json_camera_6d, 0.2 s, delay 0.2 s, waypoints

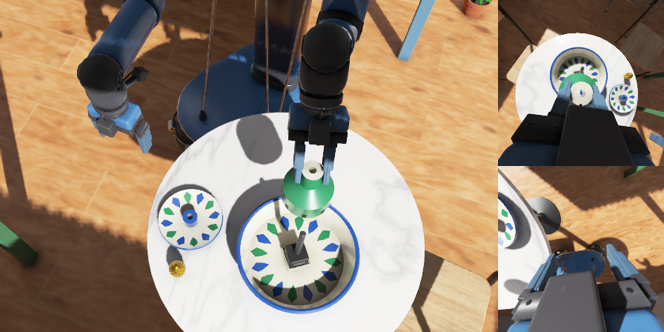R -269 -62 1131, -1 45 89, -92 -36 17, 94. L 109 15 902, -4 88 48, -100 -6 2, 37. Camera 1067, 1 -45 -89
{"right": {"position": [-0.269, -0.062, 1.131], "rotation": [-0.395, 0.817, -0.419, -0.919, -0.357, 0.169], "gripper": 0.094}, "left": {"position": [0.109, 0.015, 0.902], "rotation": [-0.042, 0.474, -0.880, -0.998, -0.060, 0.016], "gripper": 0.037}}

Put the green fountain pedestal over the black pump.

{"right": {"position": [-0.269, -0.062, 1.130], "rotation": [-0.395, 0.817, -0.420, -0.919, -0.357, 0.169], "gripper": 0.094}, "left": {"position": [0.100, 0.074, 0.858], "rotation": [-0.041, 0.472, -0.880, -0.998, -0.052, 0.019], "gripper": 0.028}}
